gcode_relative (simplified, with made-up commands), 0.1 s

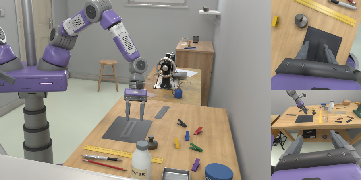R 384 -39 1057, 33 86 -40, 94 -31 10, 94. L 459 479 913, 42 -11 -90, -28 -96 0, 48. Camera 1486 264 1389, -93 19 -32, 19 98 4

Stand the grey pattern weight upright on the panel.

T2 G91 G1 X12.6 Y5.0 Z-0.4 A-0.2 B-0.4 C3.7 S48.4
